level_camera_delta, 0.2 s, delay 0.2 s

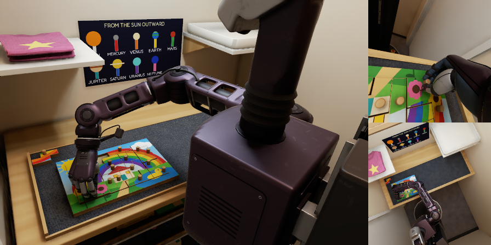R -208 530 531, 6 100 3, -4 4 -100, 7, tips 12 29 105, 20 48 106, 5 48 105, -8 35 52, -18 34 47. Base. Camera 572, 3 49 87, 100 -7 0

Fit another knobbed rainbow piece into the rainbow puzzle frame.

R500505500500500500501t500498500i500502500m500502500r500500500l500500500 B500500500
